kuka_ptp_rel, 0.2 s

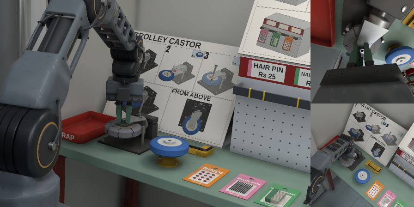R joints -17 41 81 0 58 165, 576 155 906, 1 0 -100, 52 -85 0, 12. Torso joints 460. Camera -505 -613 1342, 81 51 -28, 54 -84 6

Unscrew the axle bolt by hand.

PTP_REL {A1 0.03, A2 0.06, A3 -0.08, A4 0.26, A5 0.10, A6 -23.16}
GRIP(0.0)
